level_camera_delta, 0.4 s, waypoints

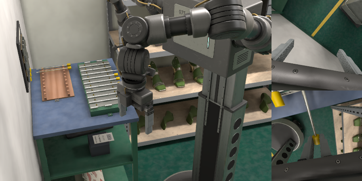R -56 1061 1910, 0 100 0, -25 0 97, 15. L -16 690 909, 0 100 0, 66 0 -75, 110. Base. Camera 1105, -1 54 84, 100 2 0

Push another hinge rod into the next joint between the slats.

R419500478500500501492 L499500500 B500500500
